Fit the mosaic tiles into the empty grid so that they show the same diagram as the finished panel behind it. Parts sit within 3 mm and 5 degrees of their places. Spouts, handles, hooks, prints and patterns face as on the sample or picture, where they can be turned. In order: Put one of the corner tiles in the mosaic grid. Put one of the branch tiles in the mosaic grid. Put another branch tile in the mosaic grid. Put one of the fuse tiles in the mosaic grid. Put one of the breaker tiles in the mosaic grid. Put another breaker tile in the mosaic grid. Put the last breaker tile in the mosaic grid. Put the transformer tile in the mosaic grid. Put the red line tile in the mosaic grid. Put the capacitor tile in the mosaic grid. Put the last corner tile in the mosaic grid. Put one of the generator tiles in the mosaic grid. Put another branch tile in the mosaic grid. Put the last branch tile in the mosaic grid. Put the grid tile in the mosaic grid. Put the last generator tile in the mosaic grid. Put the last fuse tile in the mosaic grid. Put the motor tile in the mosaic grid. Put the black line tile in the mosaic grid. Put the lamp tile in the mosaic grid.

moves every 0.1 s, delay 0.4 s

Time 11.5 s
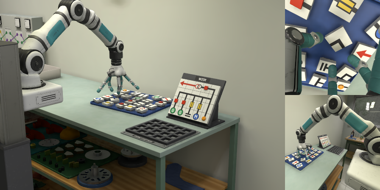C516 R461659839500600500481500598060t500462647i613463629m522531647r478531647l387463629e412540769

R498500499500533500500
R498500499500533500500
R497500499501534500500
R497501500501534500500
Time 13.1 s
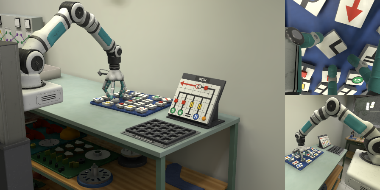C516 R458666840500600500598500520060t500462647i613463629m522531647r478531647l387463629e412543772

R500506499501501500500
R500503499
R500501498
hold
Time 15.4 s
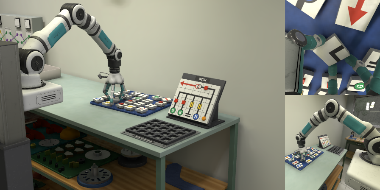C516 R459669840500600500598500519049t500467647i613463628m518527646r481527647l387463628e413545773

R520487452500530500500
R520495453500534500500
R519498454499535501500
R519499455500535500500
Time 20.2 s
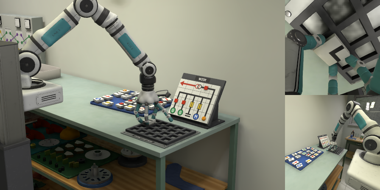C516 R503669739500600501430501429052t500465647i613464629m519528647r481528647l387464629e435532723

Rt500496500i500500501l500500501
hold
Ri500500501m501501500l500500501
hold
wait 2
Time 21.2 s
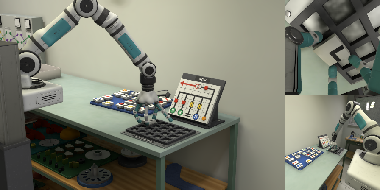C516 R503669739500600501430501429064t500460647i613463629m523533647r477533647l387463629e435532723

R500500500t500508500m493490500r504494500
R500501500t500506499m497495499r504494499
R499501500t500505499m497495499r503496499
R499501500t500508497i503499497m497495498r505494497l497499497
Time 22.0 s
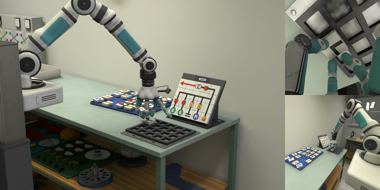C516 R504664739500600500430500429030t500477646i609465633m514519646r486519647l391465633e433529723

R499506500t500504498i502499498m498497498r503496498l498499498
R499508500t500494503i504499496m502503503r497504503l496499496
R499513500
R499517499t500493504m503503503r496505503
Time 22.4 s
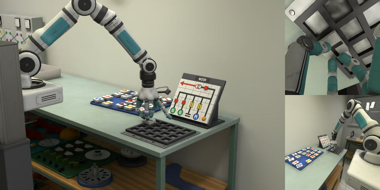C516 R503665739500600500430500429018t500484643i608465633m511515644r490514644l392465633e433530723

R499515500t500491504m503503502r496505502
R499512500m504504503r496506503
Rt500492504m504505504r496507504
Rt500491505m505505505
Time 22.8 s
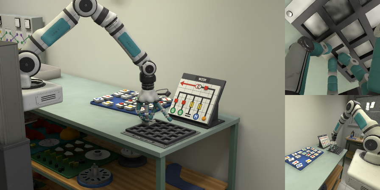C516 R504669739501600500430501429019t500483644i608465633m511515645r489514644l392465633e435531724

R499511500t500492504m505505504
R499504500t500489503m506507503r494509503
R498495501t500483503m510512503r491513503
R496478505500498501500t500482502m511515502r489515502
R494463513500496500500t500488500m508511500
R490467526500491500500
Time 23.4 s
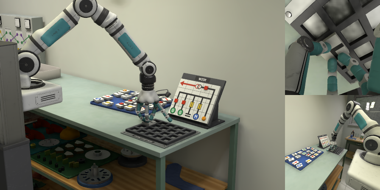C516 R504669739501600500430501429020t500483644i608465633m510515644r489514644l392465633e435532724

R487481537500486500500
R490492540500483500500
R493497537500482500500
R494499533501482500500
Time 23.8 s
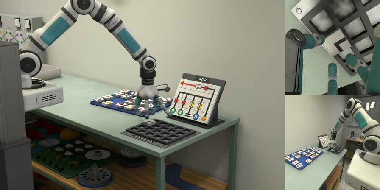C516 R503660742500600500432500427055t500464647i608465633m521529647r479528647l392465633e431527724

R495499532501482500500
R497499533500482500500
R498499534500482500500
R499499533501482500500
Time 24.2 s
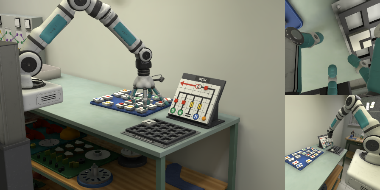C516 R498655758500600499451500413060t500462646i608465633m523531646r478531647l392465633e427525731

R500499533501482500500
R501500533500482500500
R501499533500482500500
R502499532501482500500
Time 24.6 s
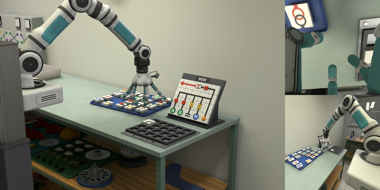C516 R497655773500600500477500403060t500462646i608465633m523531646r478531647l392465633e426528738

R503499532501482500500
R503499532500482500500
R504499533500482500500
R505500534501483500500
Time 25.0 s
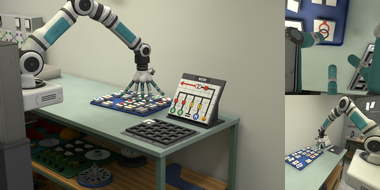C516 R497655788500600500504500400060t500462646i608465633m523531646r478531647l392465633e427532745

R506501536501483500500
R507502540500482500500
R508505544500483499500
R509512543501486499500
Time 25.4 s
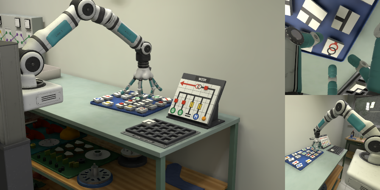C516 R499655803500600500531500405060t500462646i608465633m523531646r478531647l392465633e429539752

R509518538501490500500
R505520522501495500500
R502517507
R500508499
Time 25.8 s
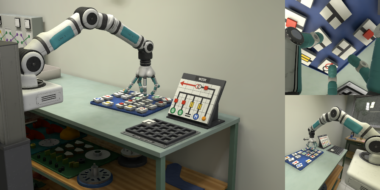C516 R502657821500600499555500417060t500462646i608465633m523531646r478531647l392465633e431551761

hold
R500499499500500500500
R500499499
hold
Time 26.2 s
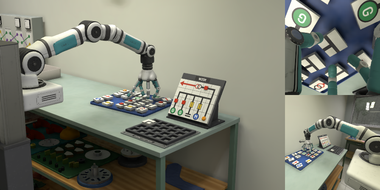C516 R505665832500600500563500422060t500462646i608465633m523531646r478531647l392465633e434566767

hold
hold
R500499498
R500499497
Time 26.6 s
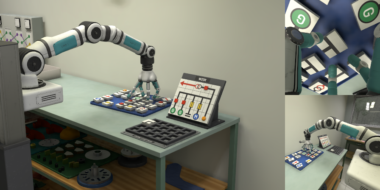C516 R505666832500600500563500422060t500462646i608465633m523531646r478531647l392465633e434567767

hold
hold
hold
R500505500
R500510500
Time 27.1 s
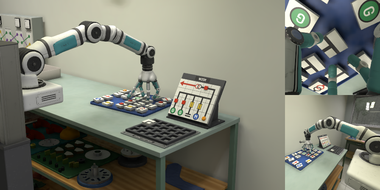C516 R505666831500600500563500422060t500462646i608465633m523531646r478531647l392465633e434566767

R500512499
R500509499
R500507499
R500504499
hold
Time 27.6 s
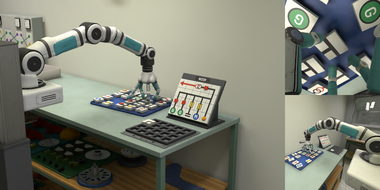C516 R505668831500600500563500422060t500462646i608465633m523531646r478531647l392465633e434568767

hold
hold
Rt500506500i506498495m497495500r503496500l494498495
hold
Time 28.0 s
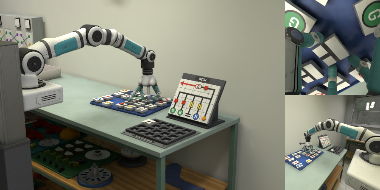C516 R505672832500600500563500422060t500462646i608465633m523531646r478531647l392465633e435571768

Ri506498494m497496500l494498494
Ri505498494r502498500l495498494
Rt500503500i505498494m497497500r502496499l495498494
Rt500504500i505498494m496496500r503495499l495498494
Rt500506499m496495499r503494498
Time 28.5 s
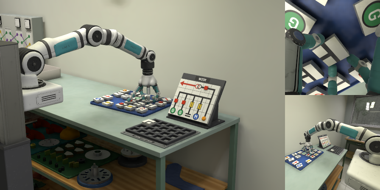C516 R505672832500600500563500422054t500466647i611464631m521528647r479528647l389464631e435570768

Ri506498494m497494498r504494497l494498494
Rt500507497
Rt500508496m499494497r503494497
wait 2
R499491498
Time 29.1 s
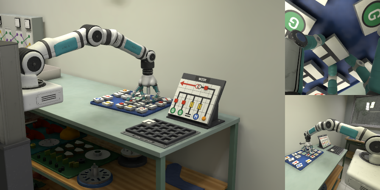C516 R505672832500600500563500422050t500466648i614463628m518527647r481526647l386463628e435570768

R499481497
R500468492
R501460484
R503463469500499500500
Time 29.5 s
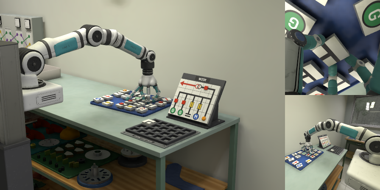C516 R505672832500600500563500422049t500466647i618462624m519526646r482526646l382462624e435571768

R503474456
R504486449501499501500
R504493447501498501500
R504498445501498501500
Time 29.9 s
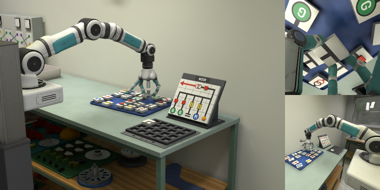C516 R505660828500600500563500422049t500466647i618462624m519526646r482526646l382462624e433560765

R504499445500498501500
R504499446500498501500
R504499446501498501500
R504499446
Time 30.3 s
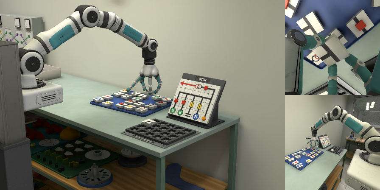C516 R507653808499600501565501424049t500466647i618462624m519526646r482526646l382462624e433545754

R504499446500499501500
R504499446500498501500
R504500446500498501500
R504499447501498501500
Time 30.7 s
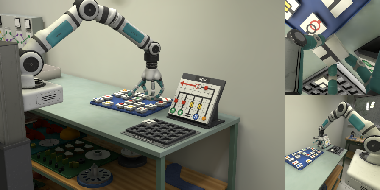C516 R509653784498600503567503426049t500466647i618462624m519526646r482526646l382462624e433537742

R503500447501498501500
R503504447
R504509449500499501500
R503520457
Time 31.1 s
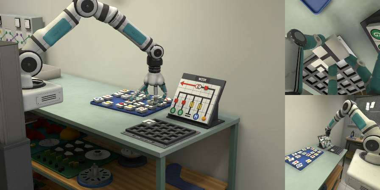C516 R511653761497600504569505427049t500466647i618462624m519526646r482526646l382462624e434532731

R502529467500499500500
R500528482
R499520494
R499509500
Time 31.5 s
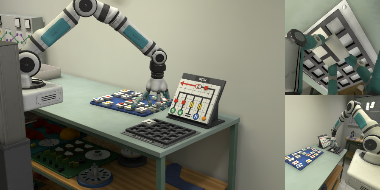C516 R513655738495600505570507429049t500466647i618462624m519526646r482526646l382462624e435531721

hold
hold
hold
hold
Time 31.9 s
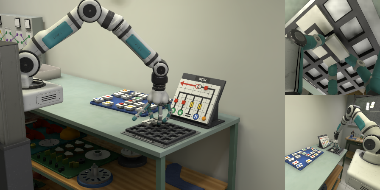C516 R514666729495600506571508430049t500466647i618462624m519526646r482526646l382462624e441537717

hold
R498499501
hold
R499499501
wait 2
